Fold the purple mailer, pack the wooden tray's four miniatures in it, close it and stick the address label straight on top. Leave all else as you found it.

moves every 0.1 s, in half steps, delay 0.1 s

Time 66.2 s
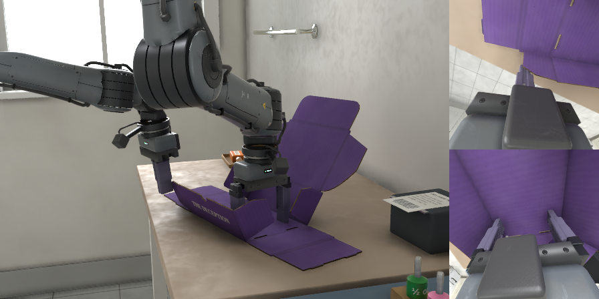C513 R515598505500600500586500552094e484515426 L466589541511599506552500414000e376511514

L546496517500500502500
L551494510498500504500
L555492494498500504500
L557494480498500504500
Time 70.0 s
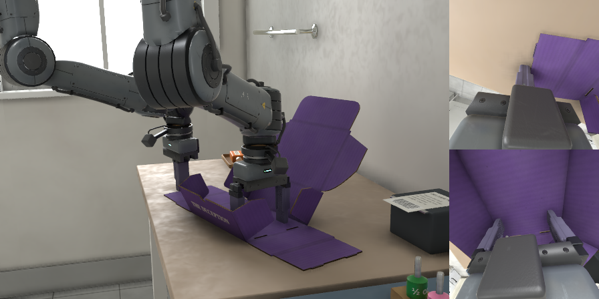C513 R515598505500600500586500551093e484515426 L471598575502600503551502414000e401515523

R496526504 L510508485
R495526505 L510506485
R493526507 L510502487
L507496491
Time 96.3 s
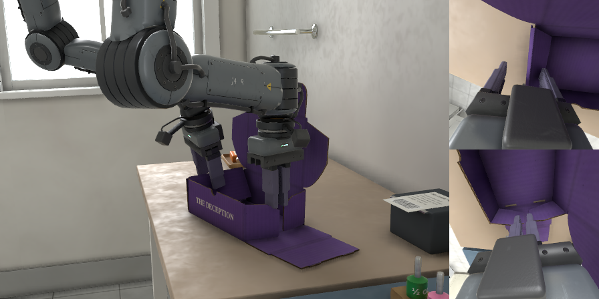C513 R521584494500600500583500556013e474514421 L490584543516596524543515411071e402508564

L498500500504504502500
L506492497524528505500
L515486496543552507500
L518486498551566512500
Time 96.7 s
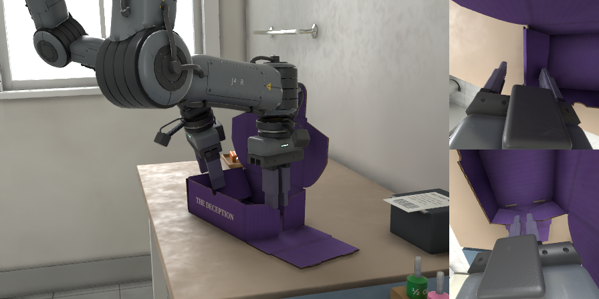C513 R521584494500600500583500556013e474514421 L491583543518593533529527408071e406506567

L519488496548570518500
L517492494543572525500
L513498489538572533489
L508506487532568538500
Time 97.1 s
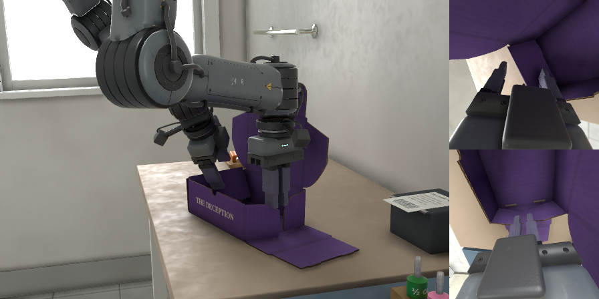C513 R521584494500600500583500556013e474514421 L496580541529581551475558423071e426497573

L503514488526560539500
L496514498515536526500
L491510507505512509500
hold
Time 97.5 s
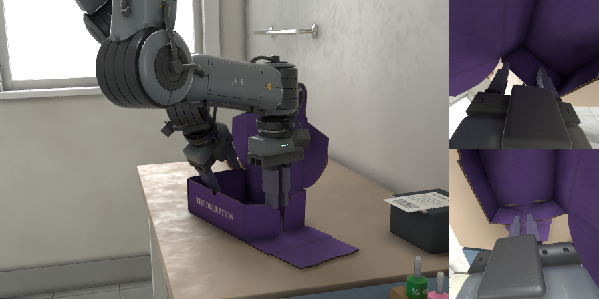C513 R521584494500600500583500556014e474514421 L498582539531579553438559448060e434496570

L493504505
R492514499
hold
L493502505500496500500
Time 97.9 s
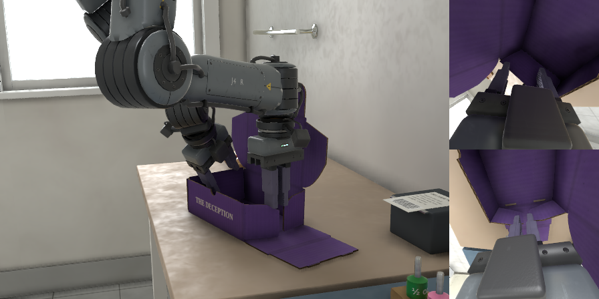C513 R521584494500600500583500556014e473514421 L497582540531579553438559448060e434495570

L493504507498488500500
L493506509498482500500
L491514511498486500500e499508490
L491520511
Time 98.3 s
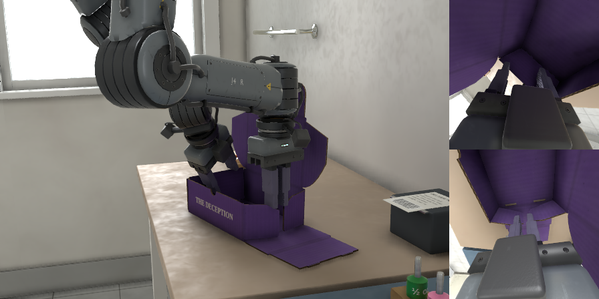C513 R521584494500600500583500556014e473514421 L497583540527580554442558443060e433497569

L491522511
L491528511
R492514499500500500500 L491532511
L491534511
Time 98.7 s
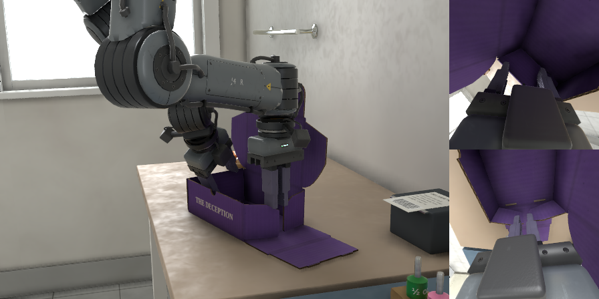C513 R521584494500600500583500556014e473514421 L497584540528578556444561444062e435497568

L491534511
hold
hold
L491536509
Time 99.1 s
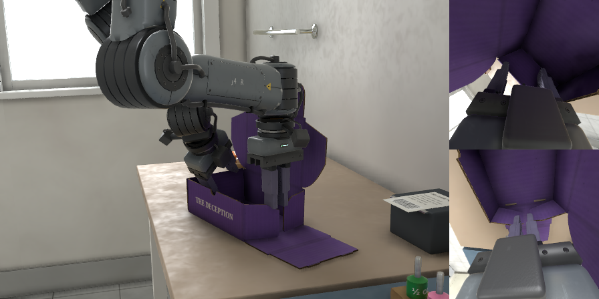C513 R521584494500600499583500556014e474514421 L497585540529576558445563445062e436497567

L491538509
L491538509489500509507
hold
hold
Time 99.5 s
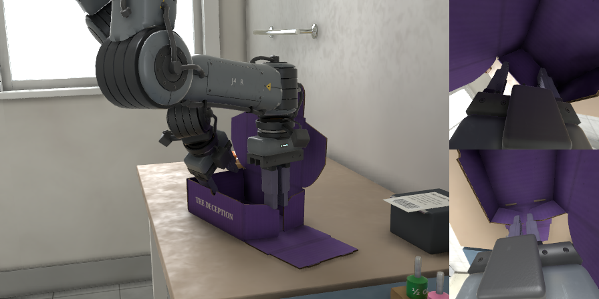C513 R521584494500600499583500556014e474514421 L497585540529575559446564445063e436497566

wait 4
R494512499497500506504 L491522509
R492510499495500509500 L491510509
R492508501497500508500 L491508509
R490508499
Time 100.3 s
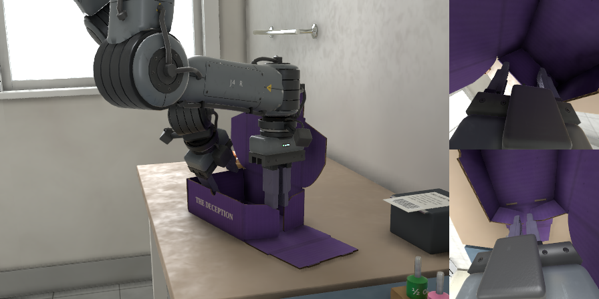C513 R521584493497600497583504556015e472515425 L497584540528578556444561444061e435497568

hold
R492508499
hold
hold
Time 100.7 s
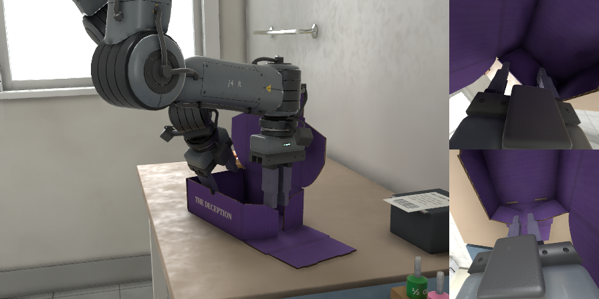C513 R521583493496600497583505556017e471515426 L497584541527579555443560444061e434497568

R492506501495500509504
R490504499492500517500
R490504503495500511500
R494504501
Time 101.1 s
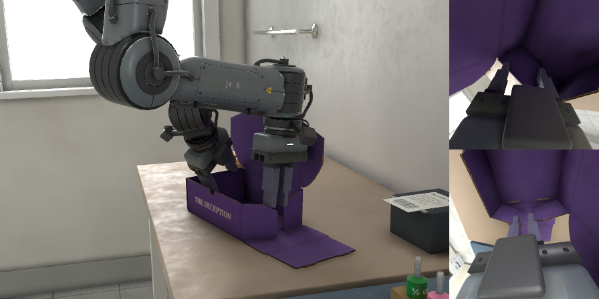C513 R520583493489599493582513556017e469515432 L497584541527579556443560444061e434497568

hold
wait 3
L494518503
L493524505496500502500
L493528507
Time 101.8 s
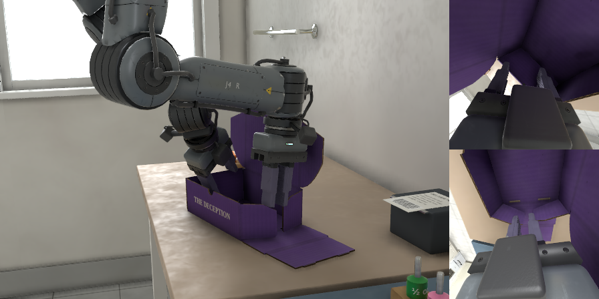C513 R520583493489599492582514556020e469515433 L497584541527578556443560444061e435497568

L491532509491500505500
L491534509
L491536509
hold
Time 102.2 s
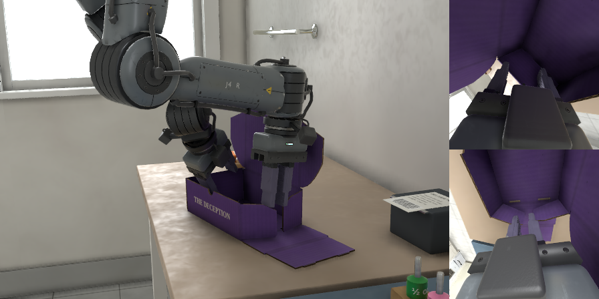C513 R520583493489599492582514556020e469515433 L497585541529576558444562446063e436496568

hold
L493524507
L493514505487502509500
L493512507489508507500
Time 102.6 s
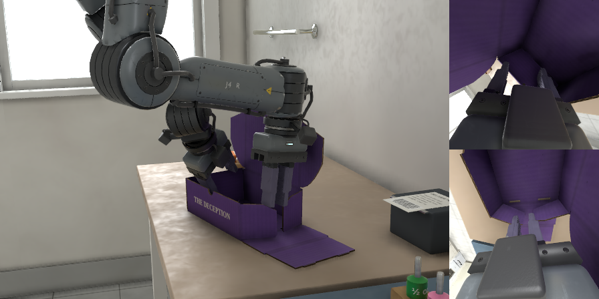C513 R520583493488599492582514556020e469515433 L497584541529577557444562445062e436497568

L491510507493516505500
L491512509495520505500
L491512511498520504500
L489512509500514504500
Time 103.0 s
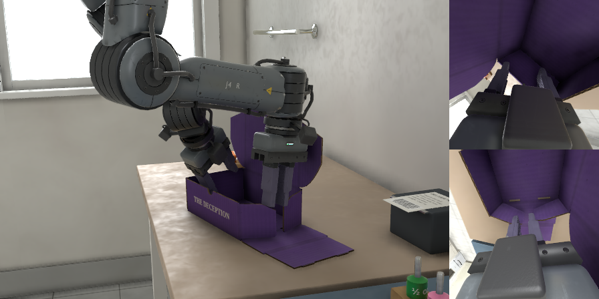C513 R520583493488599492582514556020e469515433 L497584542533579551438559449061e436493573

hold
L492512503498500504500
hold
hold
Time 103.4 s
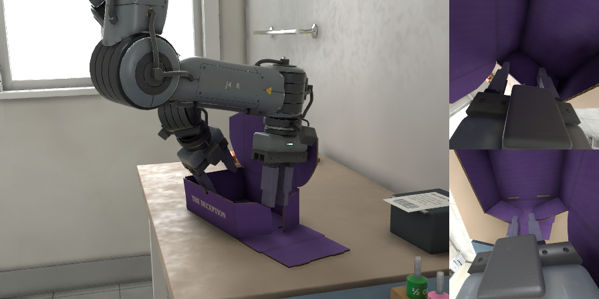C513 R520583493489599492582514556021e469515433 L496584542536579550434559454061e438491575

L492514503
L491518505496502504500
L491522505496504504500
L491528505
L491532507
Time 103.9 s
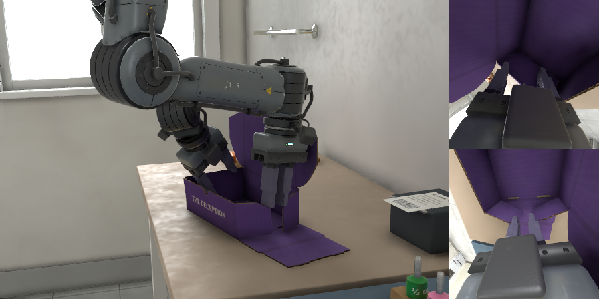C513 R520583493489599492582514556021e469515433 L496584542537578550435560454062e439490575

L489532507
L487532505
hold
L487532505491500509500
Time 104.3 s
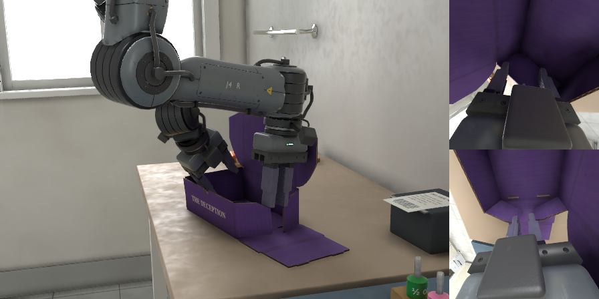C513 R520583493489599492582514556021e469515433 L496585543539577551435562456063e440489574

hold
R496502500502500500529
R496492496505506495500
R497486488507510489540
R506502466508510485540
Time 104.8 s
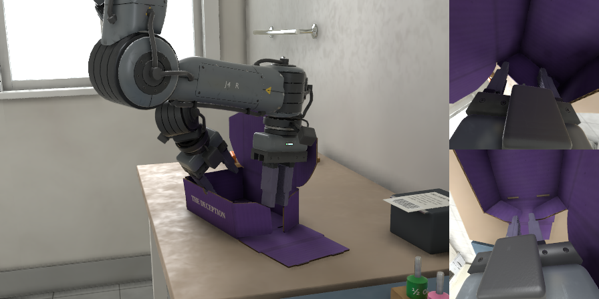C513 R520583493490599494583511554021e468515431 L496585543539576552435563457063e441489574

R514528451508510485540
R506566462505506493540e536490432
R494502499500500500500 L494502499500500500500
R500502500500500498486 L494500499
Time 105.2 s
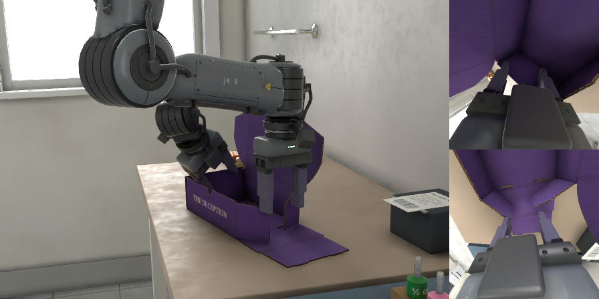C513 R523583487498600499587502550067e468514421 L496585543539576552435563457064e440489574

hold
hold
hold
hold
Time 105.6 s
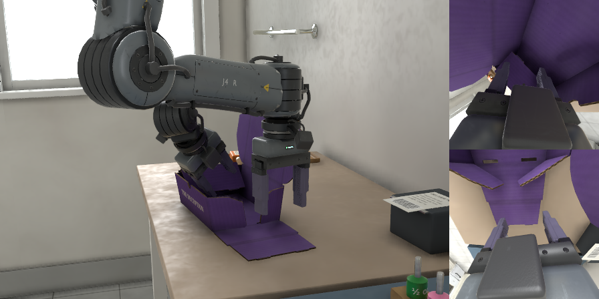C513 R523583487499600499587502549068e469514420 L496585543539576552435563457060e440490574

hold
hold
hold
R482524496500508500532
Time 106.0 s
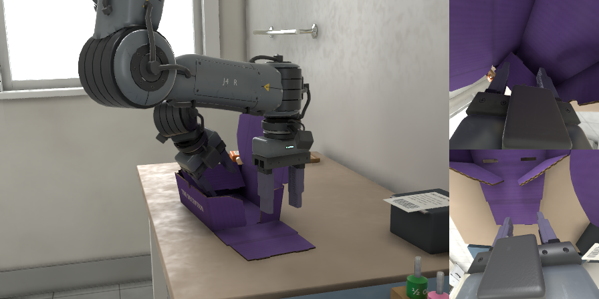C513 R523583487499600499587501549053e469514420 L496585543539576552435563457060e440489574

R465548492500516498500
R457556489500518498500
R461550489502518498500
R476530495
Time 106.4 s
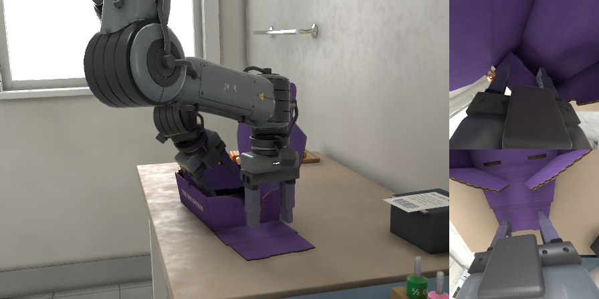C513 R517591485500600499591501541065e473512413 L496585543539576552435563457060e440489574

R492512499500504500500
R500502502
hold
hold
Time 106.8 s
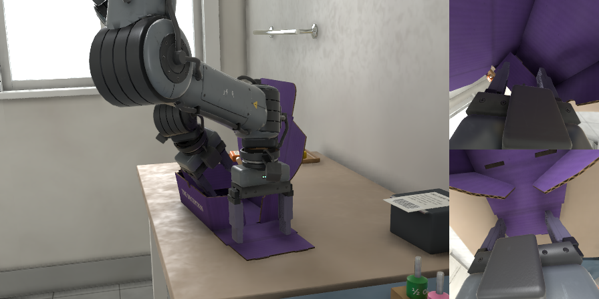C513 R514595485500600499593500536085e475511410 L496585543539576552435563457060e440489574

hold
hold
R498510502 L499492512492476483510
R498520504500502500500 L497484524484450466500
R498520502 L488488531486430464500
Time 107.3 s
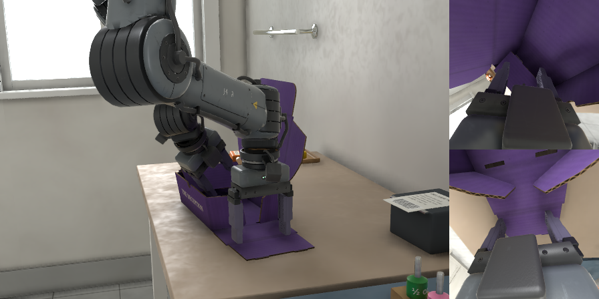C513 R513596485500600499593500536085e475512410 L496584543539575553442565451060e439490575

R500514500 L482494532491418471500
R500512498 L478502532491420477500
L476504533486432480500
L485508528475456487500
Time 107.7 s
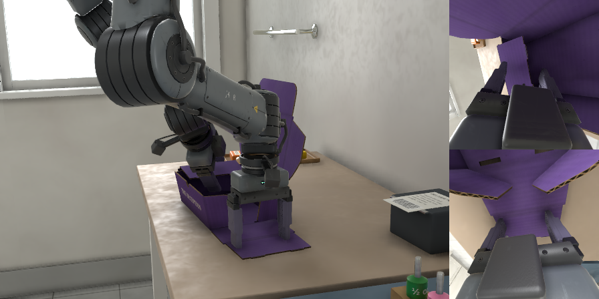C513 R513598485500600500594500535085e476512410 L492583550522573564495567426070e427498572

R500504498500500500460 L489514523466484498500
R500470504500504500460 L500522516462528514500
R498430514500508500460 L513526506463560522500e467492526
R499414530500514500500 L512526497474548515500e488490519
